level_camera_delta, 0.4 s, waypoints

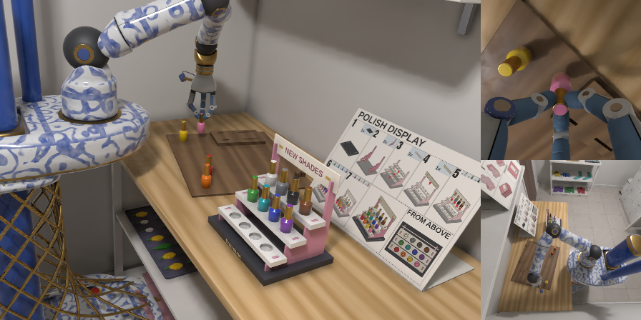R -85 529 1474, 0 100 1, 86 0 51, 10, tips 0 -14 145, 11 7 145, -10 6 146. Base. Camera 626, 4 42 90, 100 -10 0

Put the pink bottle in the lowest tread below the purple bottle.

R521471409500500500499t500520488i475485482m526484480 B500500500
